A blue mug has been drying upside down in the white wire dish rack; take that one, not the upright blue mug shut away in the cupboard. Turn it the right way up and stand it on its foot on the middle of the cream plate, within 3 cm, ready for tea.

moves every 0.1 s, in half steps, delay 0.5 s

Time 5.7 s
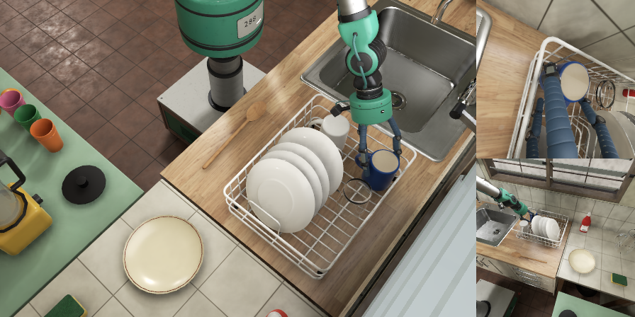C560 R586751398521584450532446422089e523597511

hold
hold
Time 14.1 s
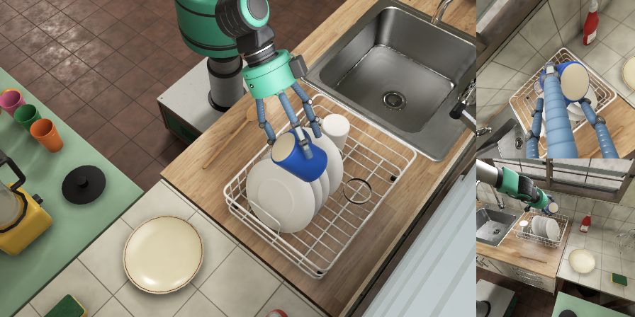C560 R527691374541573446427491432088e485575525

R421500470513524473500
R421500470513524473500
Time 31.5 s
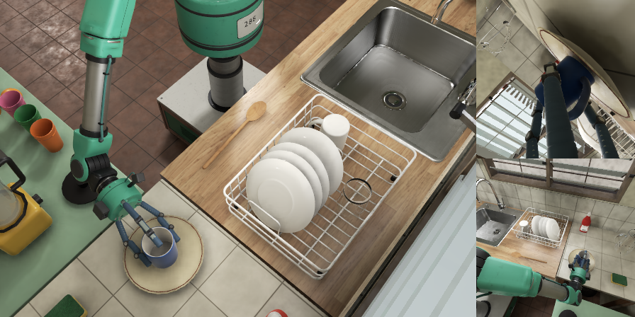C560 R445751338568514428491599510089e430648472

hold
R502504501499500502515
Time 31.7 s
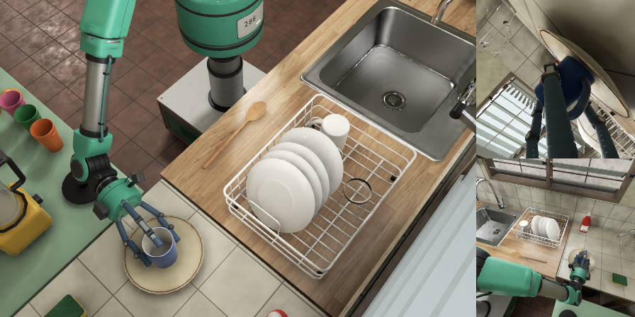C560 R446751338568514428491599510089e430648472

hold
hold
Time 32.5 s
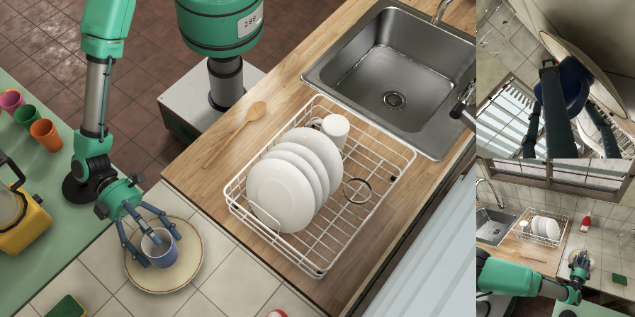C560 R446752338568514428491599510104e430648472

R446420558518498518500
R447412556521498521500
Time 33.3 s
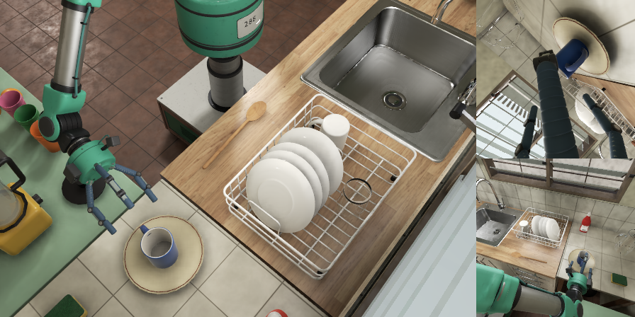C560 R429729356565532431478595523128e426620490

hold
hold
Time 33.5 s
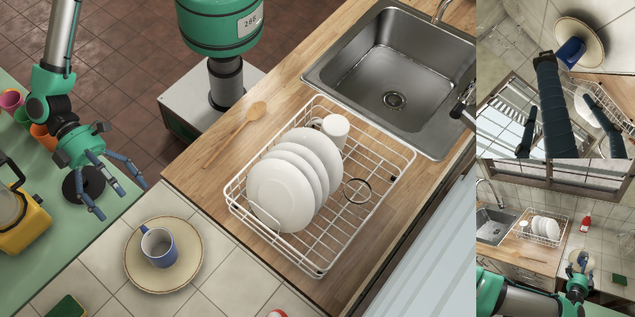C560 R427725359564536432475593526128e427616493

hold
hold
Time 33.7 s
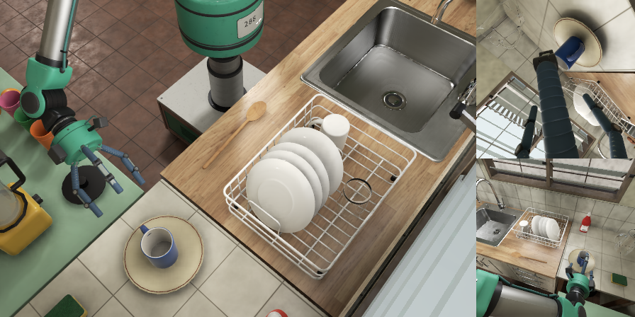C560 R426724360563538433473592527128e427613495

hold
hold
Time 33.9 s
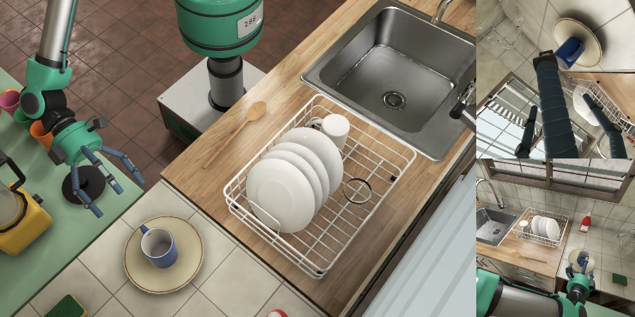C560 R426724360564538433473592527128e427614494

hold
hold
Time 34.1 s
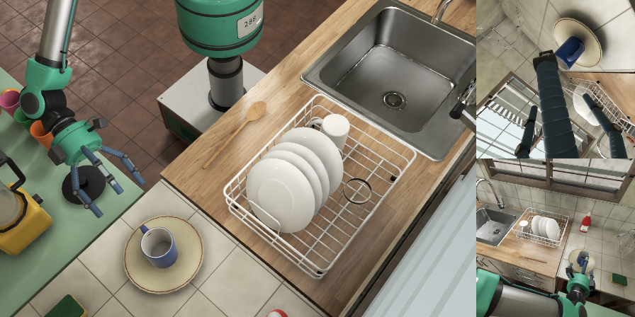C560 R426724360564538433473592527128e427613494

hold
hold
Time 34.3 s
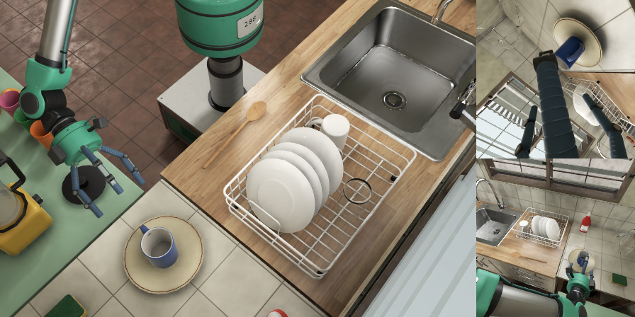C560 R426724360564538433473592527128e427613494

hold
hold
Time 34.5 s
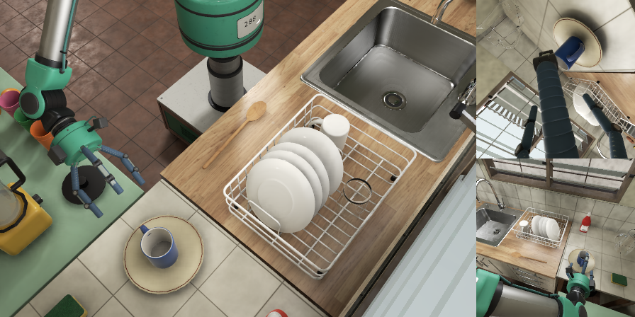C560 R426724360564538433473592527128e427613494

hold
hold
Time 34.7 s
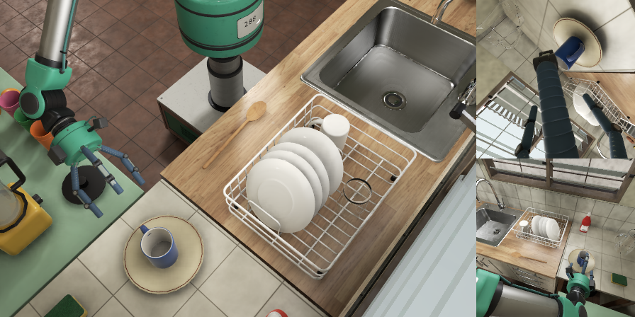C560 R426724360564538433473592527128e427613494

hold
hold
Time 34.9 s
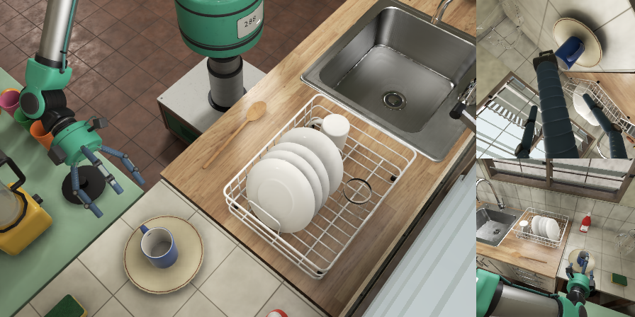C560 R426724360564538433473592527128e427613494

hold
hold
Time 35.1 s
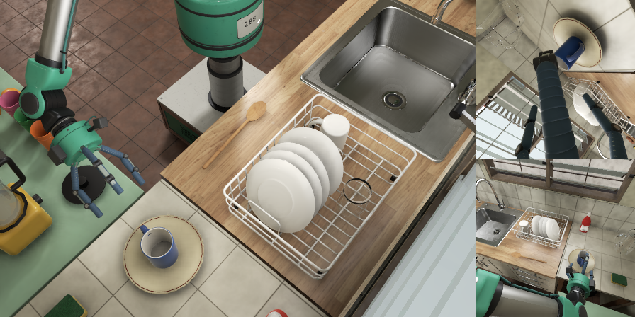C560 R426724360564538433473592527128e427613494

done
